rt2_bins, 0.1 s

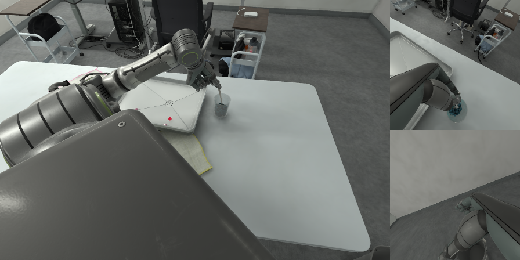R 600 -554 807, 73 50 -46, 54 -84 -4, 114, tips 18 -13 147, 25 124 148, 5 125 149, -15 125 145, -33 123 122. L 561 474 867, 50 -49 -72, -10 -86 51, 0, tips 18 -47 148, 20 -63 149, 8 -52 84, -12 -48 75, -25 -47 68. Camera 101 57 1376, 39 47 -79, 77 -64 0

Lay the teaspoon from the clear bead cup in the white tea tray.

0 128 128 128 128 128 128 0 128 128 128 128 128 128 128 128 128 128 128 128 128 128 128 128 128 139 135 126 128 255 128 128 128 128 128 128 128 128 127 128 128 127 128 128 127
